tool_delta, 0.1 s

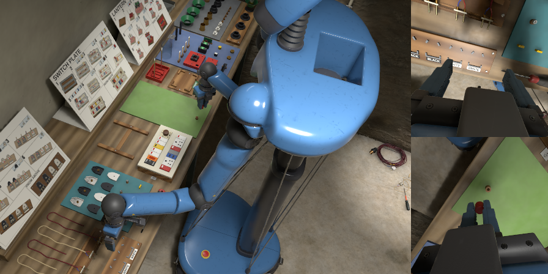R 148 1415 1283, -1 100 1, -88 0 -48, 16. L -158 1381 599, 0 100 0, 28 0 96, 94. Base. Camera 1508, 9 79 61, 99 -11 0

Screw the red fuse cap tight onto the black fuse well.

R525550489500501479498 L500500500 B500500500
